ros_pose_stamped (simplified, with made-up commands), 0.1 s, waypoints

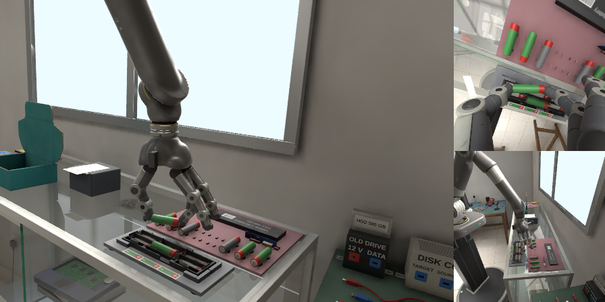R 493 185 68, 5 -4 -100, 78 -62 6, 61, tips 0 -44 176, 30 106 170, 0 40 178, -30 106 170. Base. Camera 315 -473 352, 43 88 -19, 90 -42 8
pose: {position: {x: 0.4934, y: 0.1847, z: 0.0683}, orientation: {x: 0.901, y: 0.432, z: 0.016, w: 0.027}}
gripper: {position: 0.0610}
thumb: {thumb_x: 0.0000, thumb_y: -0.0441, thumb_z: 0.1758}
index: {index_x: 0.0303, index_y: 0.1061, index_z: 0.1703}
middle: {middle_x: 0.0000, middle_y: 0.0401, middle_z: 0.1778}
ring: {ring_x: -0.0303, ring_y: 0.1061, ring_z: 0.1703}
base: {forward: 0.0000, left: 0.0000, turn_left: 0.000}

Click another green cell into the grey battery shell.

pose: {position: {x: 0.4683, y: 0.1870, z: 0.0684}, orientation: {x: 0.949, y: 0.315, z: 0.008, w: 0.028}}
gripper: {position: 0.0472}
thumb: {thumb_x: 0.0000, thumb_y: -0.0395, thumb_z: 0.1751}
index: {index_x: 0.0303, index_y: 0.1062, index_z: 0.1702}
middle: {middle_x: 0.0000, middle_y: 0.0341, middle_z: 0.1775}
ring: {ring_x: -0.0303, ring_y: 0.1062, ring_z: 0.1702}
base: {forward: 0.0004, left: 0.0000, turn_left: -0.001}
